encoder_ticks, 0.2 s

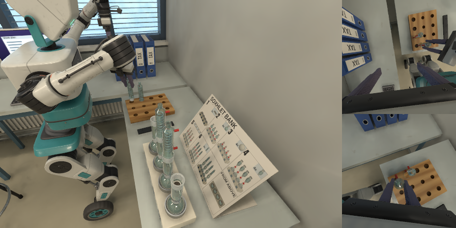R joints 115 5 -103 109 -84 57 45, 362 118 173, 19 31 -93, 86 -51 0, 33. L joints 137 67 -93 117 -53 115 -122, 300 300 352, 0 0 -100, 0 -100 0, 128. Torso joints 324. Base. Camera 322 -805 672, 25 73 -63, 95 -31 2
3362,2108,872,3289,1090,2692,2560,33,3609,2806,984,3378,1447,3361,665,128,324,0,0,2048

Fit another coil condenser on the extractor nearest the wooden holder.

3415,2184,880,3353,1113,2723,2644,0,3608,2807,984,3381,1446,3360,666,128,325,0,0,2048
